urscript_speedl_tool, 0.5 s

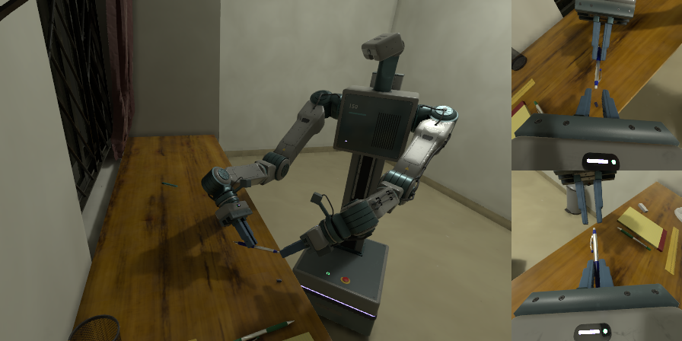R 19 514 663, 55 60 -58, -49 -33 -81, 9. L 114 500 614, -73 66 16, 47 32 82, 19. Camera 1338, 3 40 91, 100 -6 0

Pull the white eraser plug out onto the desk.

speedl(in_tool([0.000, 0.000, 0.000, 0.00, 0.00, 0.00]), a=5) # right
rq_move(255) # right
speedl(in_tool([0.008, -0.001, 0.007, -0.01, -0.01, 0.03]), a=5) # left
rq_move(211) # left
